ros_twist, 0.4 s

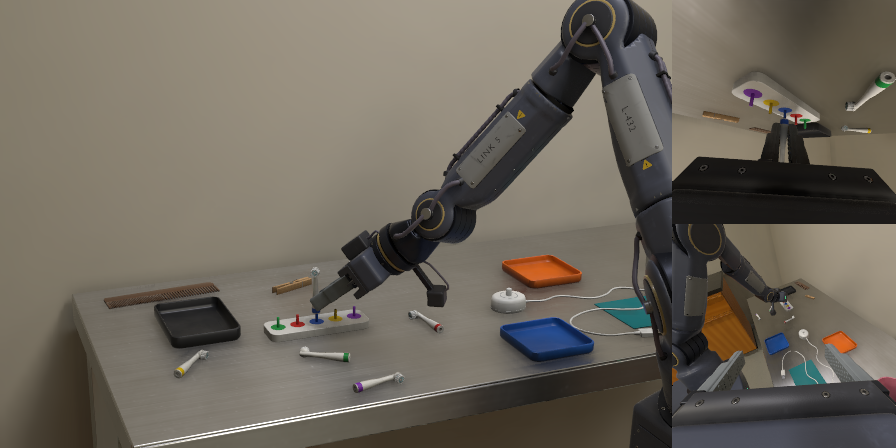R 350 -83 298, 22 86 -45, 94 -31 -13, 110. L 508 483 50, 52 57 -64, -74 67 0, 10. Camera -788 971 610, 89 -35 -31, -36 -93 1

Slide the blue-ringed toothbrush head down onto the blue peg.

right_twist: {linear: {x: 0.000, y: 0.000, z: 0.000}, angular: {x: 0.00, y: 0.00, z: 0.00}}
right_gripper: {position: 0.110}
left_twist: {linear: {x: 0.001, y: 0.001, z: -0.008}, angular: {x: 0.00, y: 0.00, z: 0.00}}
left_gripper: {position: 0.000}
